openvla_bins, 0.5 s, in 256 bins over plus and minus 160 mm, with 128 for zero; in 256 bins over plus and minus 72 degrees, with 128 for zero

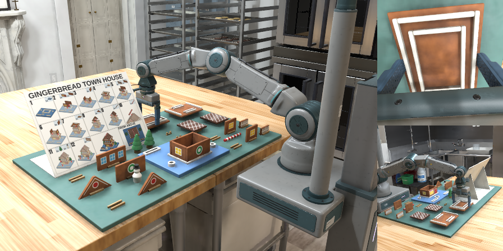R -177 -30 1673, 0 93 37, -72 -26 65, 108. Base. Camera 1547, 0 -93 -37

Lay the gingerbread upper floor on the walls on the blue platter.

133 113 118 128 128 128 234 128 128 128
